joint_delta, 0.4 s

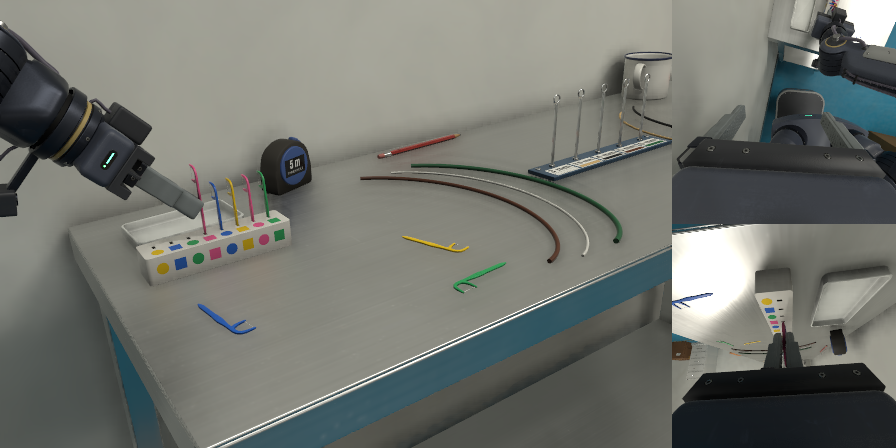R joints -26 58 17 95 -98 57 -64, 555 55 868, 70 -12 -71, 17 99 0, 5. L joints 41 -27 48 98 -1 92 3, 289 195 1176, 17 0 -99, 0 -100 0, 110. Torso joints 465. Camera 290 -514 1089, 58 72 -39, 76 -65 -6

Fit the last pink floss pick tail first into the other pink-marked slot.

R500509496501491497511495
